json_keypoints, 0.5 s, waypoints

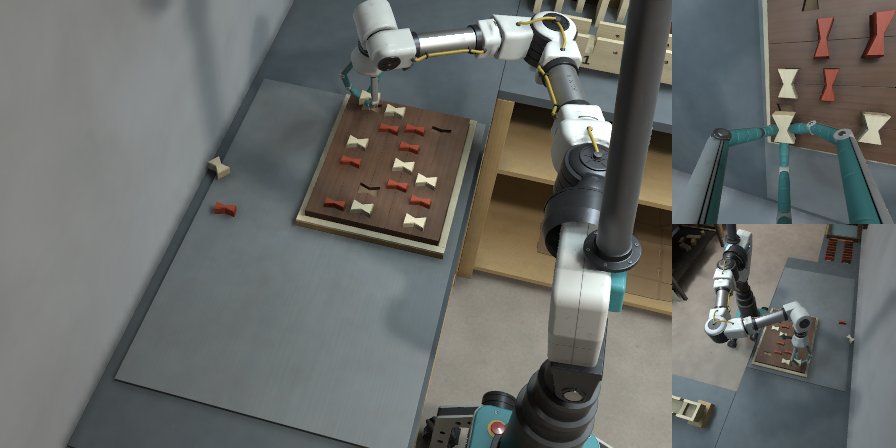R 561 -544 887, 10 -28 -96, 49 85 -20, 17, tips 0 -14 199, 14 8 199, -12 8 199. Base. Camera 254 930 2259, 15 -61 -78, -96 -27 2
{"arm": {"points": [549.5, -510.3, 1002.1, 552.0, -559.7, 891.2, 570.1, -528.0, 883.8], "thumb": [0.0, -14.5, 198.9], "index": [14.2, 7.5, 199.1], "middle": [-12.3, 7.6, 199.2]}, "base": [0.0, 0.0, 0.000]}

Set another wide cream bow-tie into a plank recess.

{"arm": {"points": [546.7, -518.1, 985.2, 552.1, -562.6, 873.3, 563.5, -543.7, 868.6], "thumb": [0.0, -4.5, 195.9], "index": [0.8, -0.9, 194.0], "middle": [1.3, -0.5, 194.2]}, "base": [0.2, 0.2, 0.000]}
